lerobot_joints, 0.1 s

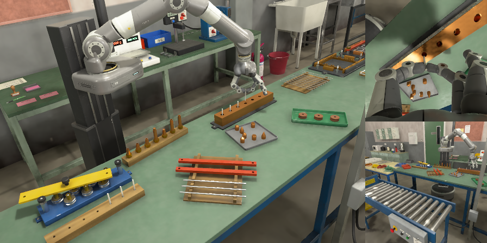R joints -42 60 9 71 -26 54 5, 536 504 123, 5 3 -100, 82 56 6, 0, tips 0 -14 157, 30 95 176, 0 9 160, -30 94 176. Torso joints 932. Base. Camera 1134 -834 801, -53 68 -50, 82 57 -9
{"j1.pos": -41.6, "j2.pos": 60.4, "j3.pos": 9.1, "j4.pos": 71.0, "j5.pos": -26.3, "j6.pos": 53.9, "j7.pos": 5.4, "grip.pos": 0, "thumb_x.pos": 0.0, "thumb_y.pos": -13.8, "thumb_z.pos": 157.2, "index_x.pos": 30.3, "index_y.pos": 94.7, "index_z.pos": 176.1, "middle_x.pos": 0.0, "middle_y.pos": 9.3, "middle_z.pos": 159.7, "ring_x.pos": -30.3, "ring_y.pos": 94.2, "ring_z.pos": 175.9, "t1.pos": 932.1, "forward.pos": 0.0, "left.pos": 0.0, "turn_left.pos": 0.0}

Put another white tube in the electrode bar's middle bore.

{"j1.pos": -41.5, "j2.pos": 60.8, "j3.pos": 9.1, "j4.pos": 71.9, "j5.pos": -25.9, "j6.pos": 51.4, "j7.pos": 6.4, "grip.pos": 0, "thumb_x.pos": 0.0, "thumb_y.pos": -9.0, "thumb_z.pos": 155.1, "index_x.pos": 30.3, "index_y.pos": 94.3, "index_z.pos": 176.3, "middle_x.pos": 0.0, "middle_y.pos": 1.5, "middle_z.pos": 155.2, "ring_x.pos": -30.3, "ring_y.pos": 94.2, "ring_z.pos": 175.9, "t1.pos": 932.0, "forward.pos": 0.1, "left.pos": 0.0, "turn_left.pos": 0.0}
